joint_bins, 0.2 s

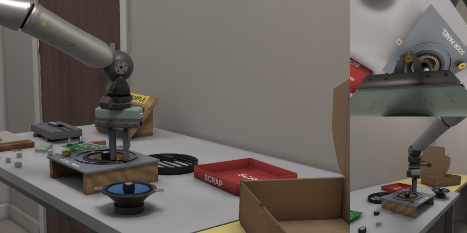R joints 121 -13 107 117 14 60 -63, 434 -41 78, 0 0 -100, -68 73 0, 21. Torso joints 361. Camera -320 -1269 408, 60 79 -16, 80 -60 0

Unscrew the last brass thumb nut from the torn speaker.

139 134 143 128 121 127 57 0 128
